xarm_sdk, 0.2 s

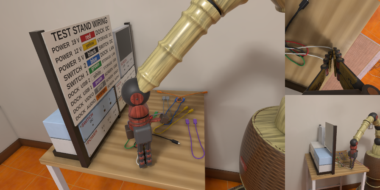R 605 134 38, 1 1 -100, -37 93 0, 3. Base. Camera 515 573 549, 14 -87 -48, -99 -10 -10
arm.set_servo_cartesian([605.3, 134.4, 37.5, 179.9, 0.5, -158.5])
arm.set_gripper_position(19)
base.move(0.0, 0.0, 0.0)

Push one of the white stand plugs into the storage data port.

arm.set_servo_cartesian([598.1, 148.8, 49.8, 179.6, 0.3, -158.5])
arm.set_gripper_position(1)
base.move(0.3, 0.0, 0.0)
